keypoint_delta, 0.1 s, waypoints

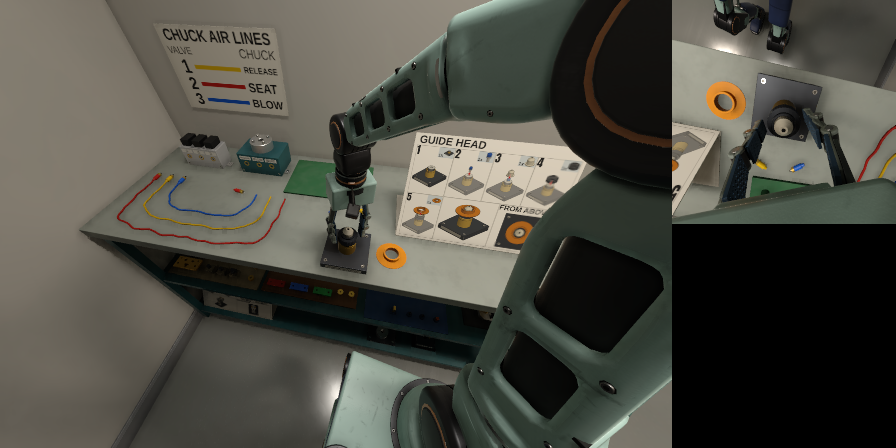R 32 473 375, 1 100 0, -96 1 -28, 66. Base. Camera 568, 0 76 65, 100 0 0

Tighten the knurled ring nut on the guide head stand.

R501500501497500508502500491 B501501500
